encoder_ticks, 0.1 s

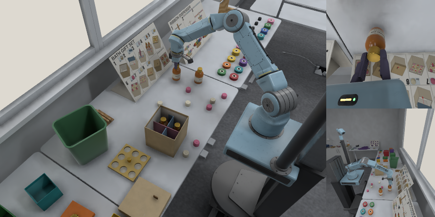R joints 34 58 36 81 -56 62 -14, 650 -142 121, 1 0 -100, -18 98 0, 27. Torso joints 583. Base. Camera 101 884 1093, 34 -55 -76, -85 -53 1
2432,2710,2463,2972,1412,2756,1892,27,583,0,0,2048

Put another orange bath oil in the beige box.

2426,2660,2475,2998,1430,2782,1894,1,583,0,0,2048
